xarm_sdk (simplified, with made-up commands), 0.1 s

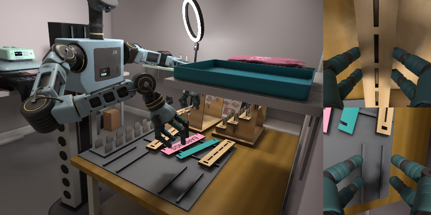R 551 -210 134, 47 24 -85, 88 -8 47, 38, tips 18 -27 131, 19 27 131, -19 27 131, -19 -28 131. L 429 315 73, -1 0 -100, 96 -27 -1, 39, tips 19 27 130, 19 -29 131, -19 -28 131, -19 27 131. Base. Camera 772 -860 470, -38 87 -31, 91 41 5
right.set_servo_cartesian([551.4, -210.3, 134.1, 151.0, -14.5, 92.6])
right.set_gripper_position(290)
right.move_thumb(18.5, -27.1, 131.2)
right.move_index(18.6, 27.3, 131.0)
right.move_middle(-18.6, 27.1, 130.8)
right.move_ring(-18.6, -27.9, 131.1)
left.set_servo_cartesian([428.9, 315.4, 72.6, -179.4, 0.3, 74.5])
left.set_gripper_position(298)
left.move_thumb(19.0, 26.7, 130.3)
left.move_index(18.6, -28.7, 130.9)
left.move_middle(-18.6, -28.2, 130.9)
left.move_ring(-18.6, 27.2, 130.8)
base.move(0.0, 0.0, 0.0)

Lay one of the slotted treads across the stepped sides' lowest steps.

right.set_gripper_position(292)
right.move_thumb(18.5, -27.6, 131.1)
right.move_index(18.6, 27.8, 130.9)
right.move_middle(-18.6, 27.2, 130.8)
right.move_ring(-18.6, -28.6, 131.0)
left.set_servo_cartesian([429.3, 315.6, 66.0, -179.4, 0.3, 74.5])
left.set_gripper_position(184)
left.move_thumb(18.9, 6.0, 123.7)
left.move_index(18.6, 4.8, 117.4)
left.move_middle(-18.6, 4.8, 117.9)
left.move_ring(-18.6, -3.8, 118.7)
base.move(0.1, 0.0, 0.0)
